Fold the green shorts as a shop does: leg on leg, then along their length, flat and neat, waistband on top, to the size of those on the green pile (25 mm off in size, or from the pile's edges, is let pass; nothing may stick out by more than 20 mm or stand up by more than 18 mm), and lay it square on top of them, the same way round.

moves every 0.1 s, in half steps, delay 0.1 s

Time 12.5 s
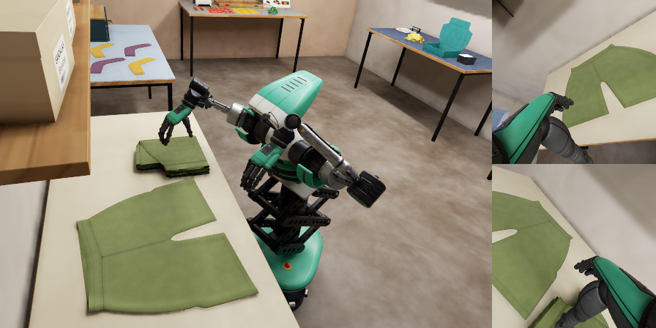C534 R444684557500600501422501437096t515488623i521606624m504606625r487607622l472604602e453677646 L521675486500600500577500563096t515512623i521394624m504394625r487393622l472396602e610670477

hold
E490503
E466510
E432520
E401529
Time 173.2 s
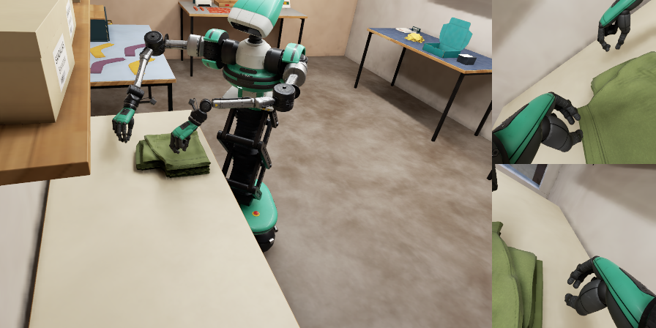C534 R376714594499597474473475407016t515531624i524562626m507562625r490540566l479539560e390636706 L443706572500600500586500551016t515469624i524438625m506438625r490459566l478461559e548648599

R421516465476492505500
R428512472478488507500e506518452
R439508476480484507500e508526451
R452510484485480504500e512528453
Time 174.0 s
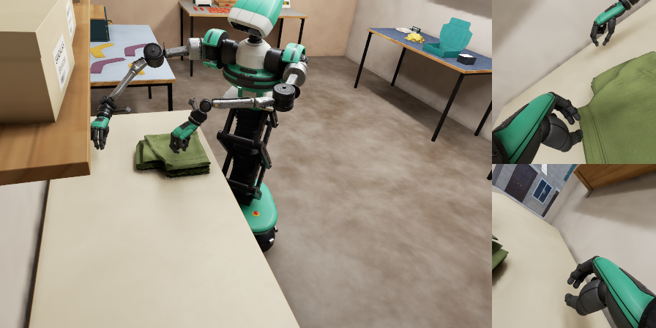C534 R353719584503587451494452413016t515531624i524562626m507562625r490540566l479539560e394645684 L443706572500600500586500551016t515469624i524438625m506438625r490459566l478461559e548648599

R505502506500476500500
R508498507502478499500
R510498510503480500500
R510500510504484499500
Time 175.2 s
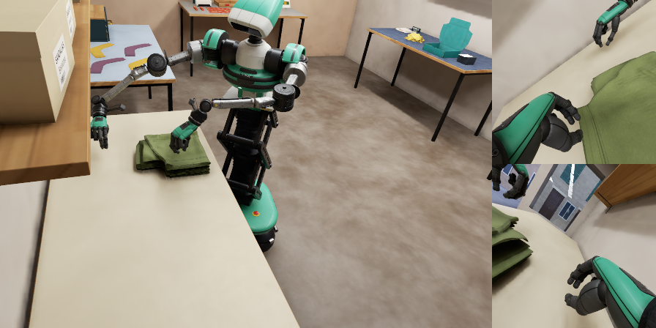C534 R356720587515587453521451415015t515532624i524562626m507562625r490540566l479539560e399653674 L443706572500600500586500551016t515469624i524438625m506438625r490459566l478461559e549648599

R497508512486498511500
R498510514484498512500m500499500
R495510514484498512500
R495510514484498512500m499500500
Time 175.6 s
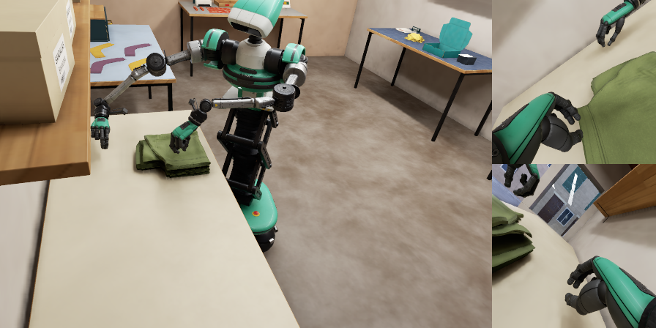C534 R355722590508583444527444422014t515532624i524561626m507562625r490540566l479539560e398654678 L443706572500600500586500551016t515469624i524438625m506438625r490459566l478461559e549648599

R497510512484496512500m500499500
R498510514484496512500
R497510512486498511500
R496508511487498510500t500501500i500499500
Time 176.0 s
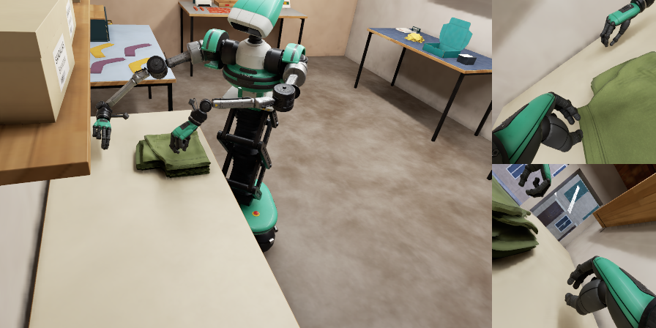C534 R354724592502576435534438429014t515532624i524561626m507561625r490540566l479539560e398658680 L443706572500600500586500551016t515469624i524438625m506438625r490459566l478461559e549648599

R499508508489498508500
R500506507492498506500
R501502504495500504500
hold
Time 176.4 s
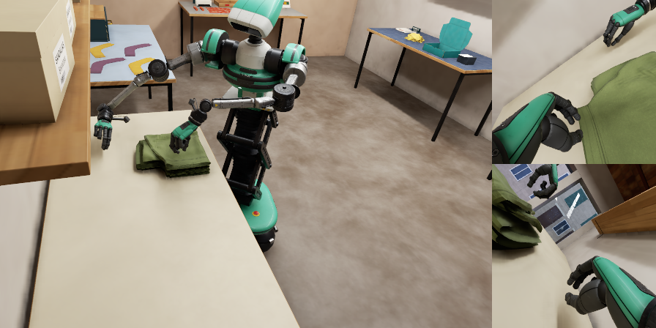C534 R353725594499571430539435434013t515533624i523561626m507561625r490540566l479539560e400662680 L443706572500600500586500551016t515469624i524438625m506438625r490459566l478461559e549648599

hold
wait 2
Lt515495500i501489502m501495502r500501501
Lt538478492i503460499m501472506r500500517l500501506
Lt548460477i503440488m500441499r496474548l497492530
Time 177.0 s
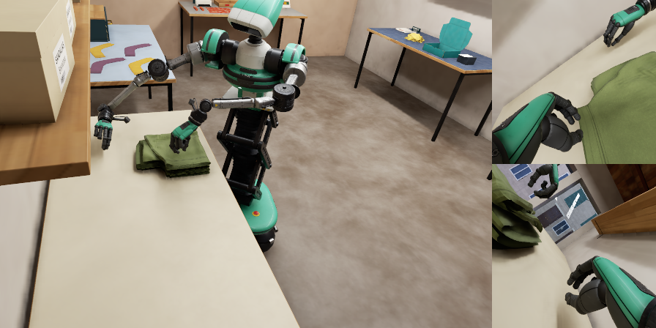C534 R353725594499571430539435434012t515533624i523561626m507561625r490540566l479539560e399662681 L443706572500600500586500551017t518468624i524436626m506437626r490459566l478461559e549648599

Lt536447462i502436473m498429485r493421546l487457544
Lt505446456i500460477m497443477r492402516l481426526
Lt491464470m498471482r497425487l483427497
Lt490483485i500491492m499489491l494455482
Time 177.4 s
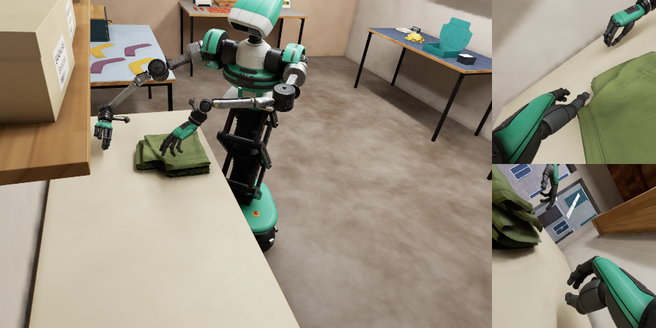C534 R353725594499571430539435434012t515533624i523561626m507561625r490540566l479539560e399662681 L443706572500600500586500551038t569424597i527371610m506371622r484413621l470440601e548648599

Lt494494496i500495494m500492491r500490491l500486489
L500500503m500493493r500495496l501495494
L494500512498502501500t497499501i500499498r499496497
L487502522498504504500t498499500r500497497
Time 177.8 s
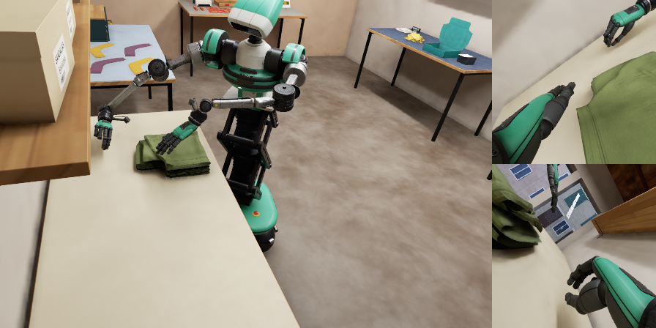C534 R353725594499571430539435434012t515533624i523561626m507561625r490540566l479539560e399662681 L443706572500600500586500551029t557397574i527358598m504349604r483358600l461380588e548648599

L482502529496504505500
L481504532495504506500t501500499
L479504536496504508500
L478506537496504508500
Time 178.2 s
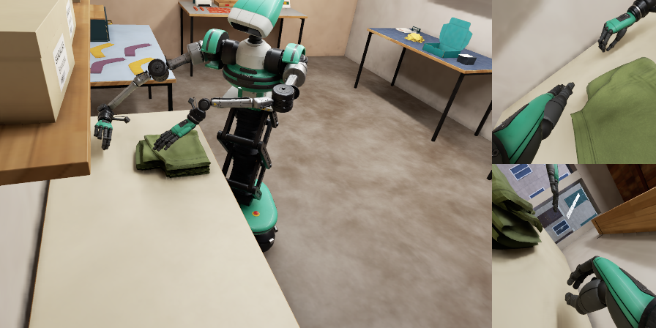C534 R353725594499571430539435434012t515533624i523561626m507561625r490540566l479539560e399662681 L440706578496600497588505548029t556396574i527357597m504347602r483355597l460378585e548650599

L476508538496504508500t499500500e491506504
L476508541496506508500
L476508541494506509500
L476512541494506509500
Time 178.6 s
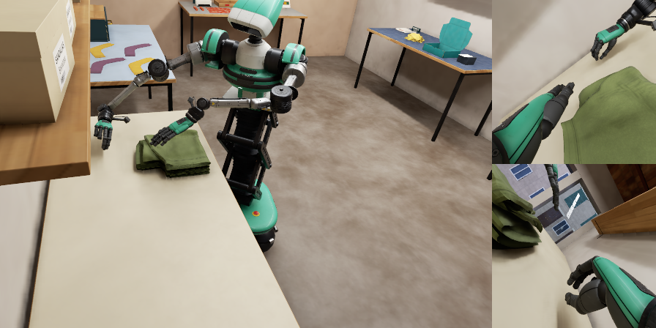C534 R353725594499571430539435434012t515533624i523561626m507561625r490540566l479539560e399662681 L434708586490599495589511545030t555396574i527357597m504347602r483355597l460378585e546651600

L475512539496506511500
L476512538496506511500
L478514537496504508500
L478516534496506508500
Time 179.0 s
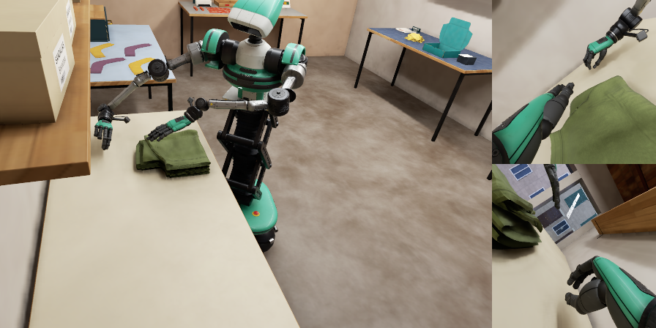C534 R353725594499571430539435434012t515533624i523561625m507561625r490540566l479539560e400662681 L429710595482598492589520540030t555396574i527357597m504347602r483355597l460378585e544656602

L479518531496506511500
L479522531496506511500
L479524531496506511500
L481524527496506511500e492524513
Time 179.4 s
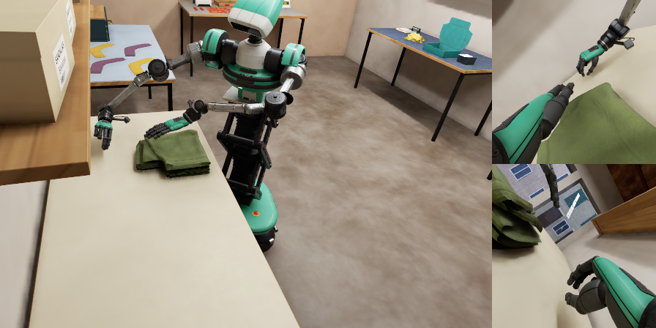C534 R353725594499571430539435434012t515533624i523561626m507561625r490540566l479539560e399662681 L424714602475596490589527536030t555396574i527357597m504347602r483355597l460378585e542661605

L482526526496506511500e494524515
L485526524497506510500
L489526516498504507500
R500500500 L493524510496502505500
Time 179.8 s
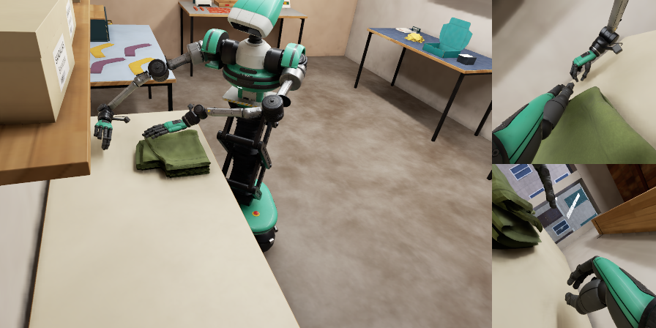C534 R353725594498571430539435434012t515533624i523561626m507561625r490540566l479539560e400662681 L419720608467594489589535531030t555396574i527357597m504347602r483355597l460378585e540667608

L496522508
L498520504
L498520501
L498518501
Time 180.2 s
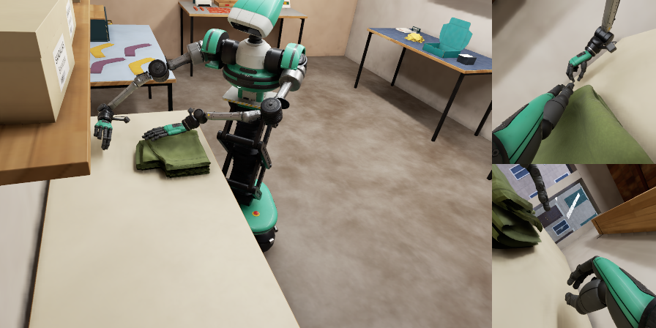C534 R353725594498571430539435434012t515533624i523561625m507561625r490540566l479539560e400663681 L418725610465593488588537529030t555396574i527357597m504347602r483355597l460378585e540671611

L498518501
L500518500
L500516500
L500514500
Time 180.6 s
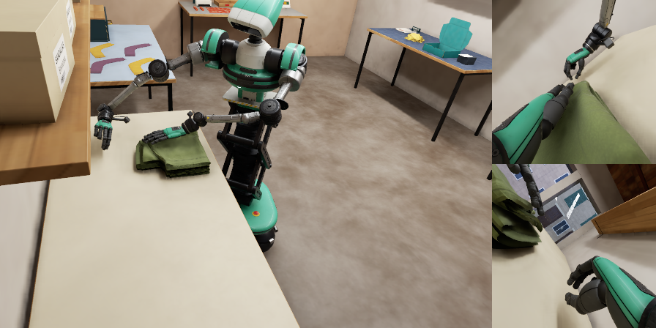C534 R353725594499571430539435434012t515533624i523561626m507561625r490540566l479539560e400663681 L418728610465593488588537529030t555396574i527357597m504347602r483355597l460378585e539673612

L500512500
L500512500
L497510500e500512510
L499510498e501516512
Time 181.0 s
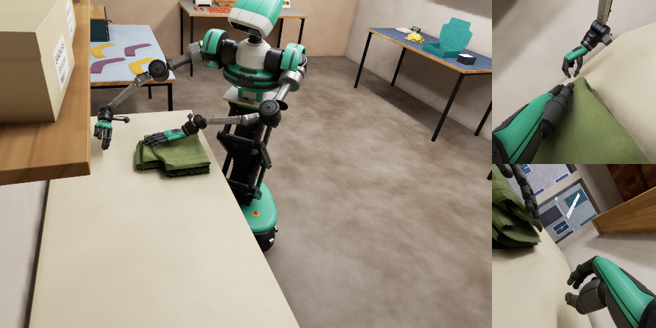C534 R353725594499571430539435434012t515533624i523561625m507561625r490540566l479539560e400663681 L418731610465593488588537529030t555396574i527357597m504347602r483355597l460378585e539675614

L500510500e500512507
L500508500e499504506
L500504500e500502503
hold
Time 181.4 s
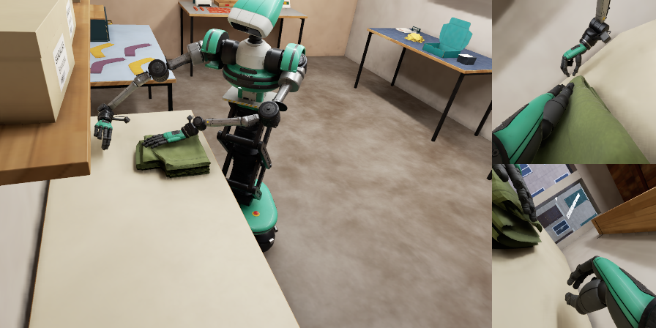C534 R353725594499571430539435434012t515533624i523561625m507561625r490540566l479539560e400663681 L417734610464593488588538529030t555396574i527357596m504347602r483355597l460378585e538677616

hold
hold
hold
L500504500
L500506500
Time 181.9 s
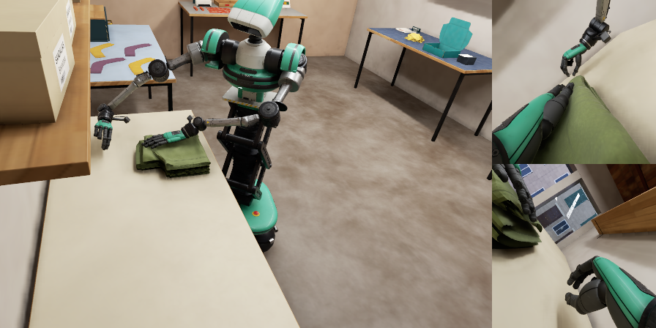C534 R353725594499571430539435434012t515533624i523561625m507561625r490540566l479539560e400663681 L417734610464593488588538529030t555396574i527357596m504346602r483355597l460378585e538677616

L500506500
L502506499
L502508499i500500501r500501502
L500510500
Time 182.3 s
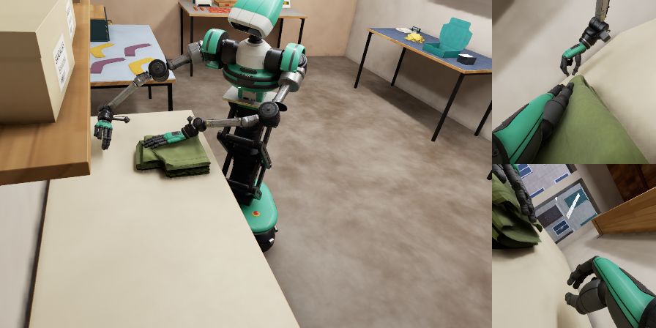C534 R353725594498571430539435434012t515533624i523561625m507561625r490540566l479539560e400663681 L417735610464592488588538529030t555396574i527356596m504346601r483354596l461377585e538678616

L500510500m500502502r500502503
L501510502r500503504
L503512500t501500500m500503503r500504504l499500501
L503514500
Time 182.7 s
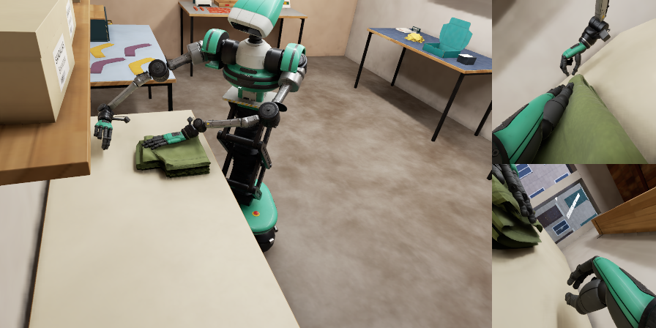C534 R353725594498571430539435434012t515533624i523561625m507561625r490540566l479539560e400663681 L417735609463592487587539529031t555396574i527355596m504345600r482353595l461377584e538679617

Lm501504504
Lr501505506
Lt500500501i500502502m501504505r501506507l500501501
Lm501504505
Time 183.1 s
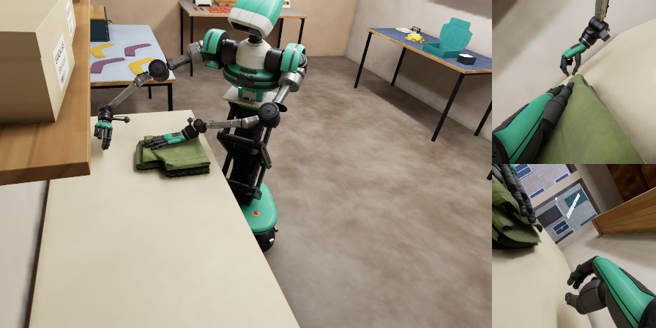C534 R353725594498571430539435434012t515533624i523561625m507561625r490540566l479539560e400663681 L417736609462592487587540529031t556396574i527355596m504345600r482353594l460377585e539679617

Li500503502r501507508
Lt499500501m501505506
Lr501507508
Li500502502r501507508
